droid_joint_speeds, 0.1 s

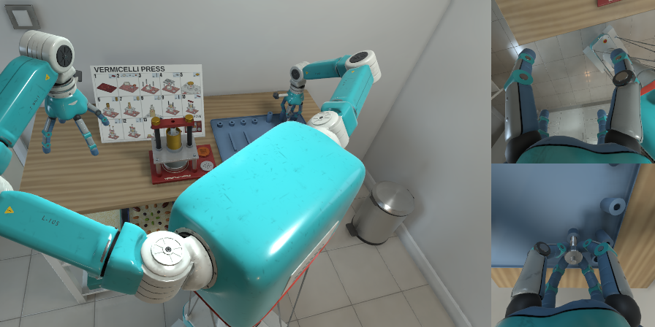R joints 61 97 -94 84 -72 56 -110, 354 -637 96, 0 0 -100, 24 -97 0, 20, tips 0 -16 123, 17 0 123, 0 17 123, -17 0 123. L joints 98 57 -60 93 -72 109 -28, 449 206 409, 0 0 -100, 0 -100 0, 126, tips 0 73 123, 73 0 123, 0 -73 123, -73 0 123. Torso joints 484. Base. Camera -186 401 973, 39 -56 -73, -73 -67 12

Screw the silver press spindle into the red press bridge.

[0.32, 0.17, 0.25, 0.51, -0.24, 0.47, -0.08, 0.96, 0.000, 0.000, 0.000, 0.000, 0.000, 0.000, 0.000, 0.000, 0.000, 0.000, 0.000, 0.000, 0.00, -0.01, 0.00, -0.01, 0.00, 0.00, 0.00, 0.00, 0.000, 0.000, 0.000, 0.000, 0.000, 0.000, 0.000, 0.000, 0.000, 0.000, 0.000, 0.000, 0.000, 0.000, 0.000, 0.00]
